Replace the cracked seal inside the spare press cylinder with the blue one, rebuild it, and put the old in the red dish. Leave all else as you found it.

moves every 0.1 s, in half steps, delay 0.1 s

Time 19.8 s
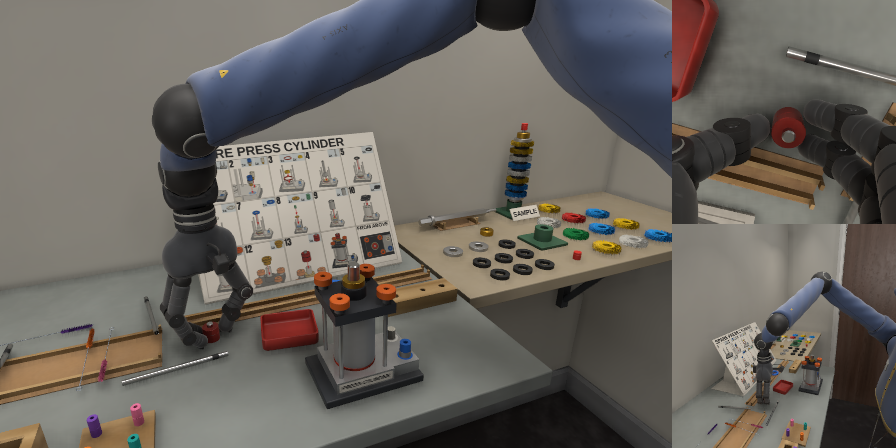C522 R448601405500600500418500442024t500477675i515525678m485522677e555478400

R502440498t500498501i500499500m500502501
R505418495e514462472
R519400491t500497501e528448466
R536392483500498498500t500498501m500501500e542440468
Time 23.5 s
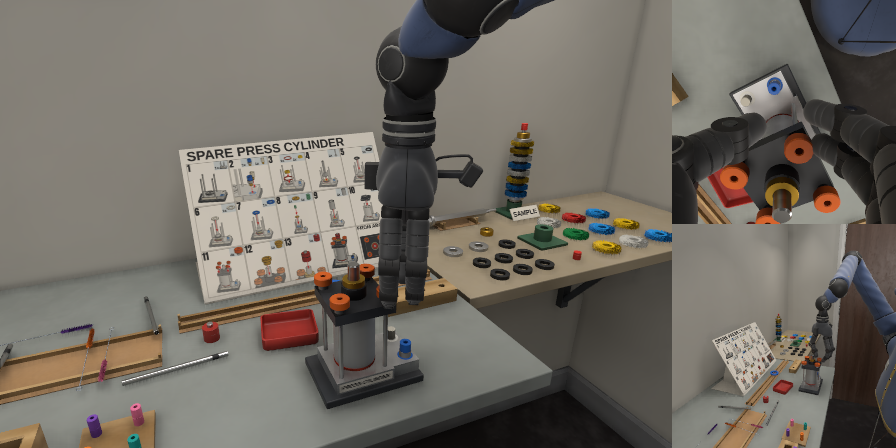C522 R523568379499600500483500401032t500474676i515525678m485533680e630445390

R461498461m500492498e455494492
R441498478m500498500e441498498
R446500489e450500501
R463500493
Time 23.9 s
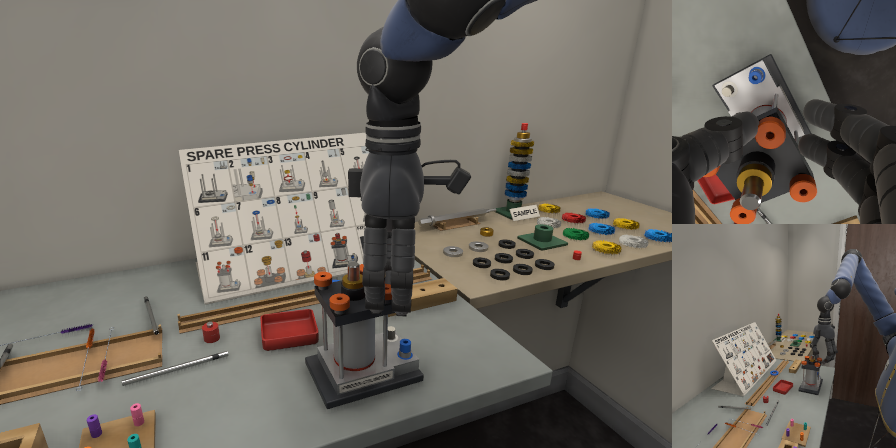C522 R516568374500600500483500402035t500467678i515525678m485524678e623444389

R493500511t500510498m500501500
R522500529t500510498
R548498530t500508498
R559498518t500502500e563504506
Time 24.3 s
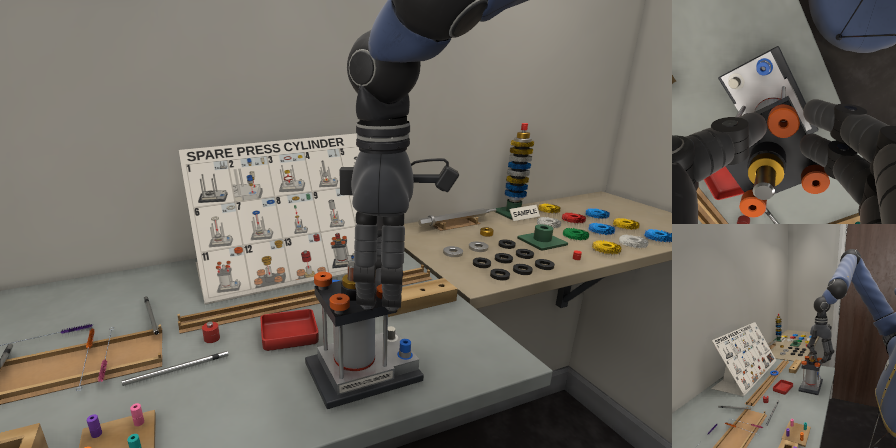C522 R516568377500600500483500401027t500475676i515525678m485525678e621444389

R544498512t500498501m500499500
R523498509t500497501m500491498
R502498484m500488497
R484498458m500487497
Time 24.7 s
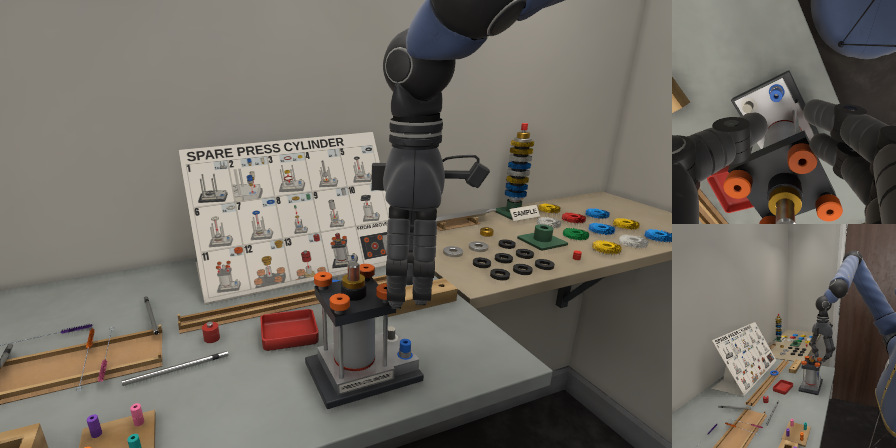C522 R524568379500600500484500401031t500475677i515525678m485532680e631445390

R461498461m500490498e457494492
R443498477m500499500e443496493
R448498489m500503501e451500498
R463498493
